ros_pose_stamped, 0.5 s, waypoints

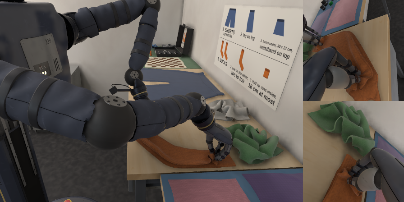R 639 97 163, 0 0 -100, 97 24 0, 0, tips 14 39 125, 19 54 126, 2 50 126, -12 47 122, -27 49 109. L 379 155 162, 0 0 -100, -75 66 0, 0, tips 15 -40 126, 22 -52 126, 4 -50 125, -12 -48 122, -28 -49 109. Base. Camera 511 -482 624, -16 88 -45, 98 19 4
right_pose: {position: {x: 0.6388, y: 0.0968, z: 0.1629}, orientation: {x: 0.617, y: 0.787, z: 0.001, w: 0.001}}
right_gripper: {position: 0.0000}
right_thumb: {thumb_x: 0.0143, thumb_y: 0.0394, thumb_z: 0.1252}
right_index: {index_x: 0.0193, index_y: 0.0540, index_z: 0.1264}
right_middle: {middle_x: 0.0022, middle_y: 0.0495, middle_z: 0.1259}
right_ring: {ring_x: -0.0125, ring_y: 0.0469, ring_z: 0.1220}
right_little: {little_x: -0.0273, little_y: 0.0492, little_z: 0.1093}
left_pose: {position: {x: 0.3793, y: 0.1545, z: 0.1624}, orientation: {x: -0.414, y: 0.910, z: 0.000, w: 0.001}}
left_gripper: {position: 0.0000}
left_thumb: {thumb_x: 0.0153, thumb_y: -0.0400, thumb_z: 0.1257}
left_index: {index_x: 0.0224, index_y: -0.0520, index_z: 0.1262}
left_middle: {middle_x: 0.0042, middle_y: -0.0501, middle_z: 0.1253}
left_ring: {ring_x: -0.0125, ring_y: -0.0476, ring_z: 0.1220}
left_little: {little_x: -0.0281, little_y: -0.0492, little_z: 0.1093}
base: {forward: 0.0000, left: 0.0000, turn_left: 0.000}

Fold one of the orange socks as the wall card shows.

right_pose: {position: {x: 0.6454, y: 0.0988, z: 0.1613}, orientation: {x: 0.617, y: 0.787, z: 0.001, w: 0.001}}
right_gripper: {position: 0.0521}
right_thumb: {thumb_x: 0.0151, thumb_y: 0.0130, thumb_z: 0.1241}
right_index: {index_x: 0.0207, index_y: 0.0793, index_z: 0.1251}
right_middle: {middle_x: 0.0038, middle_y: 0.0794, middle_z: 0.1255}
right_ring: {ring_x: -0.0129, ring_y: 0.0797, ring_z: 0.1224}
right_little: {little_x: -0.0275, little_y: 0.0791, little_z: 0.1096}
left_pose: {position: {x: 0.3746, y: 0.1590, z: 0.1616}, orientation: {x: -0.414, y: 0.910, z: 0.000, w: 0.000}}
left_gripper: {position: 0.0509}
left_thumb: {thumb_x: 0.0154, thumb_y: -0.0148, thumb_z: 0.1248}
left_index: {index_x: 0.0210, index_y: -0.0849, index_z: 0.1229}
left_middle: {middle_x: 0.0041, middle_y: -0.0773, middle_z: 0.1250}
left_ring: {ring_x: -0.0123, ring_y: -0.0768, ring_z: 0.1216}
left_little: {little_x: -0.0279, little_y: -0.0805, little_z: 0.1091}
